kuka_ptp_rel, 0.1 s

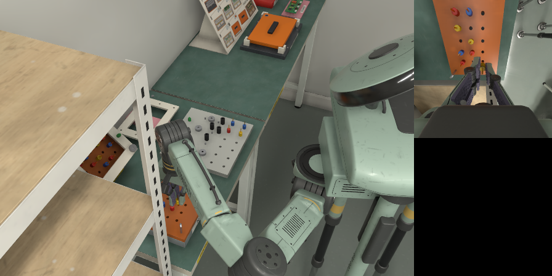R joints -67 106 68 121 -116 -100 50, 597 16 113, 0 -1 -100, -95 32 0, 10. Torso joints 569. Base. Camera 451 755 1094, 6 -71 -71, -100 -8 0

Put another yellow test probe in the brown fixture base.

PTP_REL {A1 -0.48, A2 -0.99, A3 1.20, A4 0.86, A5 1.40, A6 0.71, A7 0.22}
GRIP(0.0)
